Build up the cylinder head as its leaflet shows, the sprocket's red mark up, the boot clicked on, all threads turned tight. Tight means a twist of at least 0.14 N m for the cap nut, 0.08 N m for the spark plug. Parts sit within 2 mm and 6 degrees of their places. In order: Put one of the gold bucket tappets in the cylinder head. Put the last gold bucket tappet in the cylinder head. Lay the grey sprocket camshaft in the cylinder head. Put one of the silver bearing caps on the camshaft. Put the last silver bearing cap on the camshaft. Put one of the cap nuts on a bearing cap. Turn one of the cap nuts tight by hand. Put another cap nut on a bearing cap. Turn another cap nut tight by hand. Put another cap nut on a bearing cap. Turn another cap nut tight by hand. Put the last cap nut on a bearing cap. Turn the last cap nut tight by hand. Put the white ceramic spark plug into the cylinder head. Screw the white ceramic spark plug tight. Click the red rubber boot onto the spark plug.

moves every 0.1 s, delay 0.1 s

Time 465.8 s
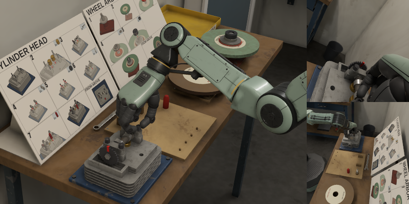C533 R500702525495600495426493434005t522539629i524573631m508552590r487548580e582658491

R489499503t500500499
R491499494
R500500490
R509500490
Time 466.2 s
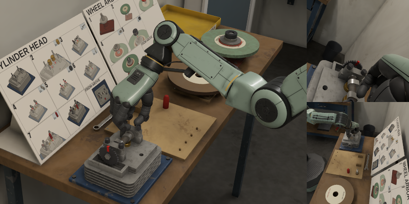C533 R496702525495600495426493434006t520538629i524573631m508552590r487548580e580656492

R512500488
R512501487t507502500
R517503496t509504499
R517502508t507505498
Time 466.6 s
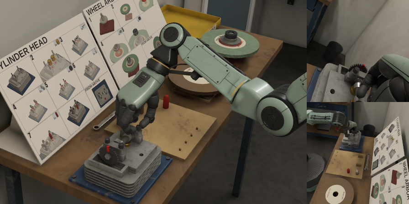C533 R501702522495600495426493434008t521536630i524573631m508552590r487548580e583659489

R505501513t502502499
R493501512t499500500
R489501514t497499500
R487500517
